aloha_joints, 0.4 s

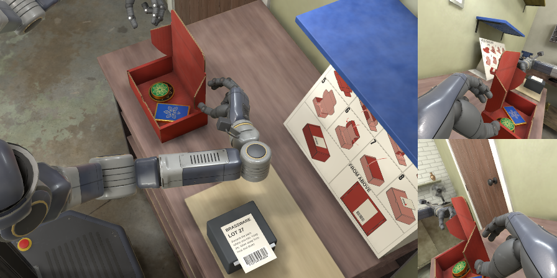R joints -25 43 54 58 47 -97 -35, 542 18 911, -37 82 -44, 79 53 31, 42, tips 15 18 125, 24 75 125, 7 76 125, -10 40 66, -22 39 60. L joints 54 55 -44 36 109 -102 -44, 500 322 910, -30 -80 -51, -82 49 -29, 42, tips 15 -18 124, 24 -76 126, 6 -75 125, -10 -40 66, -21 -39 60. Torso joints 559. Base. Camera 210 -648 1878, 24 48 -84, 90 -45 0
[0.945, 0.951, -0.768, 0.633, 1.904, -1.786, -0.776, 0.44, 0.015, -0.018, 0.124, 0.024, -0.076, 0.126, 0.006, -0.075, 0.125, -0.010, -0.040, 0.066, -0.021, -0.039, 0.060, -0.440, 0.751, 0.935, 1.015, 0.816, -1.692, -0.614, 0.44, 0.015, 0.018, 0.125, 0.024, 0.075, 0.125, 0.007, 0.076, 0.125, -0.010, 0.040, 0.066, -0.022, 0.039, 0.060, 0.559, 0.000, 0.000, 0.000]

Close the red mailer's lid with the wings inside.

[0.766, 0.981, -0.714, 0.489, 1.943, -1.755, -0.789, 0.44, 0.015, -0.018, 0.124, 0.023, -0.076, 0.126, 0.006, -0.075, 0.125, -0.010, -0.040, 0.066, -0.021, -0.040, 0.059, -0.443, 0.750, 0.935, 1.019, 0.816, -1.693, -0.612, 0.44, 0.015, 0.019, 0.125, 0.024, 0.075, 0.125, 0.007, 0.076, 0.125, -0.010, 0.040, 0.066, -0.021, 0.039, 0.060, 0.559, 0.000, 0.000, 0.000]
